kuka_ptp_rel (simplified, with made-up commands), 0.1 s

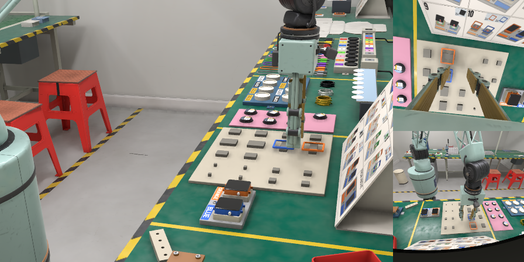R joints 56 43 106 -1 32 35, 445 -624 870, -2 1 -100, -100 0 2, 59. Torso joints 113. Camera -788 -753 1371, 89 28 -37, 28 -96 -4

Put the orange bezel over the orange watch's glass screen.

PTP_REL {A1 -0.48, A2 0.74, A3 -1.12, A4 0.03, A5 0.37, A6 0.45}
